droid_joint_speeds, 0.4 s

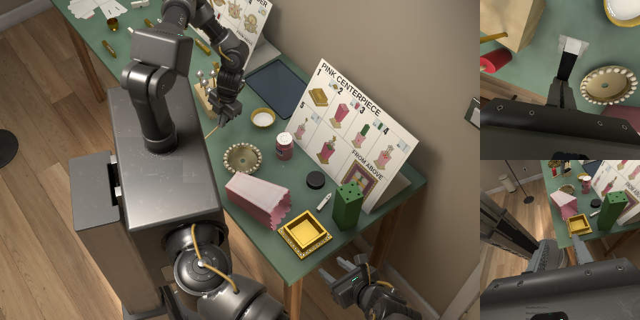R joints 86 54 -123 115 -22 27 -137, 373 -171 272, -25 78 -57, 95 31 1, 45. L joints 66 73 -122 106 -49 -12 -29, 229 503 82, -23 -3 -97, 53 -84 -10, 3. Torso joints 925. Base. Camera 91 -679 1565, 9 56 -82, 97 -24 -6

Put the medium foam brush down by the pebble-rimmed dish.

[0.00, 0.00, 0.00, 0.00, 0.00, 0.00, 0.00, 0.59, -0.05, -0.04, 0.00, -0.05, 0.05, 0.00, -0.01, 1.00, -0.001, 0.000, 0.000, 0.000]
